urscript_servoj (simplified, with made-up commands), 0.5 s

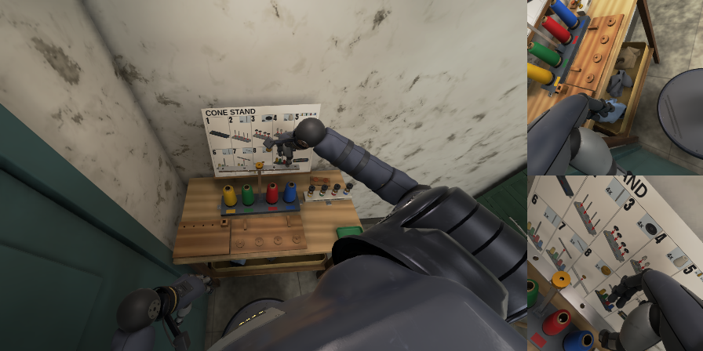R joints 6 51 -8 121 29 -83 44, 479 -365 304, -1 -1 -100, 95 -30 -1, 39, tips 15 19 124, 24 73 125, 6 73 125, -10 41 61, -22 40 56. L joints -15 14 -25 123 20 -88 -38, 267 97 141, -13 25 -96, -34 90 28, 96, tips 15 12 123, 21 -106 124, 4 -106 125, -13 -107 122, -28 -104 102. Torso joints 900. Base. Head -33 52. Camera 113 -40 824, 52 -33 -79, -54 -84 0
right: servoj([0.0980, 0.8863, -0.1313, 2.1075, 0.5005, -1.4458, 0.7688])
right: rq_move(152)
right: set_thumb([0.015, 0.019, 0.124])
right: set_index([0.024, 0.073, 0.125])
right: set_middle([0.006, 0.073, 0.125])
right: set_ring([-0.010, 0.041, 0.061])
right: set_little([-0.022, 0.040, 0.056])
left: servoj([-0.2649, 0.2435, -0.4403, 2.1497, 0.3516, -1.5376, -0.6586])
left: rq_move(0)
left: set_thumb([0.015, 0.012, 0.123])
left: set_index([0.021, -0.106, 0.124])
left: set_middle([0.004, -0.106, 0.125])
left: set_ring([-0.013, -0.107, 0.122])
left: set_little([-0.028, -0.104, 0.102])
set_torso([0.900])
set_base([0.000, 0.000, 0.0000])
set_head([-0.5685, 0.9092])

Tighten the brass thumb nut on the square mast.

right: servoj([0.1940, 0.9035, -0.2182, 2.0438, 0.6879, -1.3009, 0.4705])
right: rq_move(153)
right: set_thumb([0.015, 0.020, 0.125])
right: set_index([0.024, 0.072, 0.125])
right: set_ring([-0.010, 0.041, 0.064])
right: set_little([-0.022, 0.040, 0.058])
set_base([0.000, 0.000, 0.0002])
set_head([-0.5658, 0.9100])
